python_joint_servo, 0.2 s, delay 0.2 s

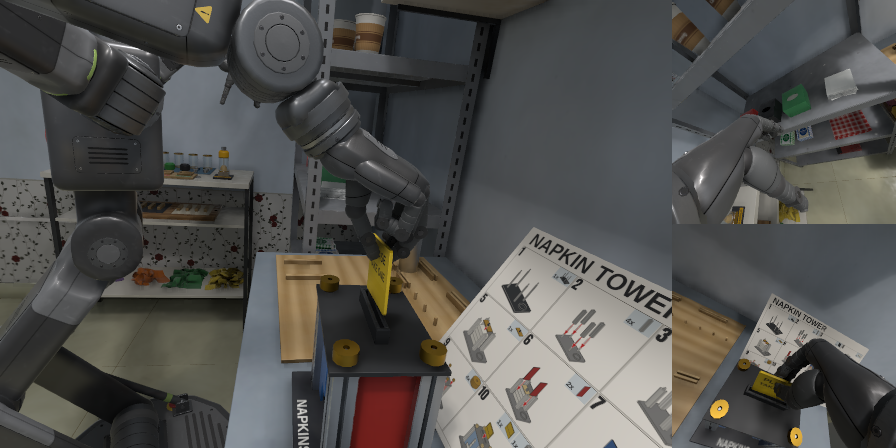R joints 59 130 -70 120 97 -33 24, 267 -559 259, 15 10 -98, 90 -42 10, 0, tips 15 38 124, 24 51 126, 6 53 125, -11 42 56, -22 42 51. L joints -5 89 48 116 91 -95 25, 338 426 400, 0 0 -100, -100 0 0, 96, tips 15 12 123, 21 -106 124, 4 -106 125, -13 -107 122, -28 -104 102. Torso joints 336. Base. Camera 39 -859 399, 46 83 -30, 88 -46 9
right.servo_j([1.029, 2.271, -1.215, 2.094, 1.695, -0.579, 0.418])
right.gripper.move(0.000)
right.move_thumb(0.015, 0.038, 0.124)
right.move_index(0.024, 0.051, 0.126)
right.move_middle(0.006, 0.053, 0.125)
right.move_ring(-0.011, 0.042, 0.056)
right.move_little(-0.022, 0.042, 0.051)
left.servo_j([-0.084, 1.551, 0.836, 2.026, 1.597, -1.662, 0.442])
left.gripper.move(0.096)
left.move_thumb(0.015, 0.012, 0.123)
left.move_index(0.021, -0.106, 0.124)
left.move_middle(0.004, -0.106, 0.125)
left.move_ring(-0.013, -0.107, 0.122)
left.move_little(-0.028, -0.104, 0.102)
torso.move(0.336)
base.move(0.000, 0.000, 0.000)

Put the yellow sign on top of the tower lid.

right.servo_j([1.029, 2.262, -1.247, 2.097, 1.681, -0.550, 0.427])
right.move_thumb(0.016, 0.047, 0.121)
right.move_index(0.022, 0.045, 0.124)
right.move_middle(0.006, 0.049, 0.123)
right.move_little(-0.021, 0.041, 0.052)
